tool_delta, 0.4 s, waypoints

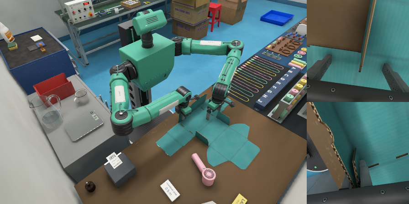R 139 891 721, 5 100 4, 50 1 -87, 9. L 349 916 763, 0 100 0, -76 0 -65, 108. Base. Camera 931, -4 72 69, 100 5 0

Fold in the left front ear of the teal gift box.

R503497500499501498491 L495497440500499498487 B500500500
